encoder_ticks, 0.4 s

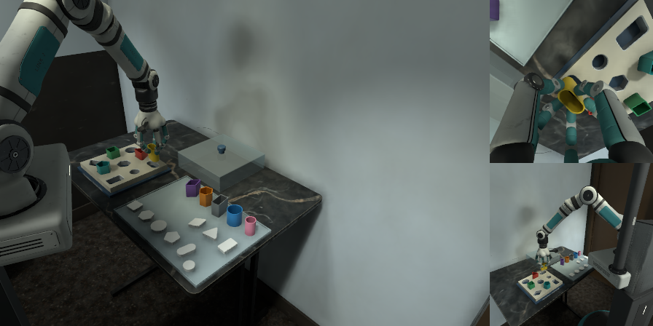R joints -52 43 95 0 43 -51, 413 451 857, 0 0 -100, -22 98 0, 44, tips 0 -32 146, 19 -6 146, 17 23 145, -17 23 145, -19 -6 146. Torso joints 681. Base. Camera 255 -662 1455, 37 77 -51, 91 -41 4
1458,2534,3125,2046,2533,1471,44,0,-32,146,19,-6,146,17,23,145,-17,23,145,-19,-6,146,681,0,0,2048

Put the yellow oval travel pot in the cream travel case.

1448,2565,3108,2054,2517,1371,29,0,-24,143,6,-4,139,9,15,140,-8,15,140,-5,-3,139,681,0,0,2048
